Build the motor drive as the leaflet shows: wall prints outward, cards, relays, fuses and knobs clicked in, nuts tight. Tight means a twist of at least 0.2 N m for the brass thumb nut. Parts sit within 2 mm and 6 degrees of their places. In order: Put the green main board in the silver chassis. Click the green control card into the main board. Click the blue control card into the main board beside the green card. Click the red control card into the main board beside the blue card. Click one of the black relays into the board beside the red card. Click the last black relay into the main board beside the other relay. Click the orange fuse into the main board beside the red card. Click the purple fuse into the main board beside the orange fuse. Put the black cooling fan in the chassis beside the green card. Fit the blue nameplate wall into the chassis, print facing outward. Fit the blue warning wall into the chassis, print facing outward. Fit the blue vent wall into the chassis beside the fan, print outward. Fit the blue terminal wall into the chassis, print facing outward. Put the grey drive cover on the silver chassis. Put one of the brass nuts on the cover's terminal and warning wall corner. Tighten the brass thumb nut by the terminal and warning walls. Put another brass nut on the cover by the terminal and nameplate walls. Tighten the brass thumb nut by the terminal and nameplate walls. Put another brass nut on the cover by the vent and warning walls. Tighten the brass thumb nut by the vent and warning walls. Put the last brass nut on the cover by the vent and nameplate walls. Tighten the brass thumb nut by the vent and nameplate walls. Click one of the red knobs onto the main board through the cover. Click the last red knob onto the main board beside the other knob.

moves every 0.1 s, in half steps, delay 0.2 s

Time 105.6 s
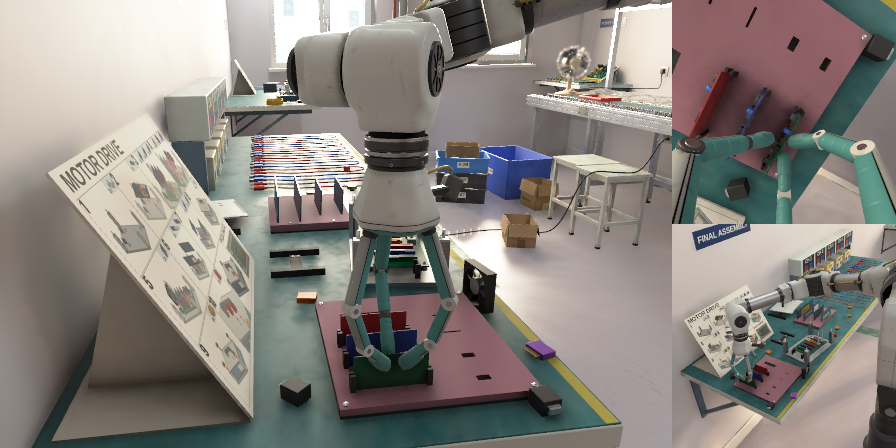C519 R515576370501600496515496401016t500482698i511506698m489507698e545493456

Ri497498501m503498501
Rt500505500i496498500m503498500
Rt500506500i495497500m500499500
Ri494496500
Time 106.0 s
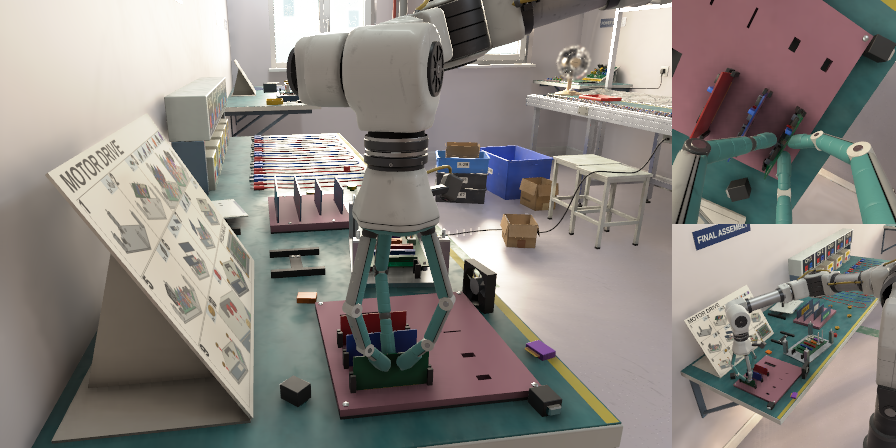C519 R515576371501600496515496401012t500484700i509506700m491506700e545493457

Rt500501500i495496499
Rt500511495i486490492m516491493
Rt500522490i473482484m530482485
Rt500531485i464477476m538477477
